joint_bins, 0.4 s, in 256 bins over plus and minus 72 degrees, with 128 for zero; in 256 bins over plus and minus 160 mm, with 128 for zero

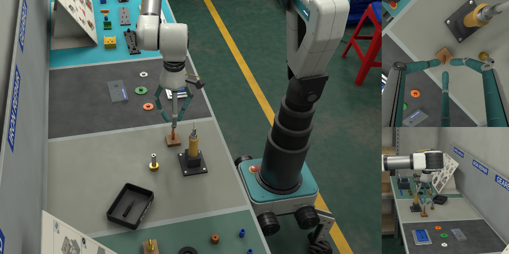R joints 103 15 -105 95 -83 76 -126, 464 76 99, 1 1 -100, 91 41 1, 24, tips 0 -19 200, 16 9 200, -16 9 199. Torso joints 293. Camera 624 996 973, -17 -70 -69, -98 20 3

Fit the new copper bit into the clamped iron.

128 128 128 128 128 128 128 34 128 128 128 128 128 128 128 128 128 128
